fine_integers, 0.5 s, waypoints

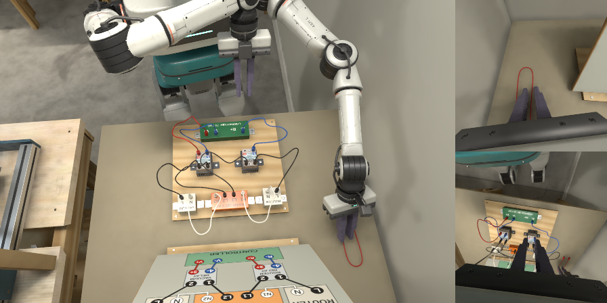R 323 95 241, 34 -7 -94, 19 98 0, 19. L 761 288 31, 53 1 -85, 1 -100 0, 17. Base. Camera 790 -64 930, -39 9 -91, 26 97 -2
32259,9484,24137,2624,27810,-486,1862,76115,28805,3072,-30199,-224,-8611,1706,0,0,0

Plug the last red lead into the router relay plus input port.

32243,9507,24134,2621,27812,-482,1862,76555,28783,1553,-30093,-281,-8668,1706,0,-1,5
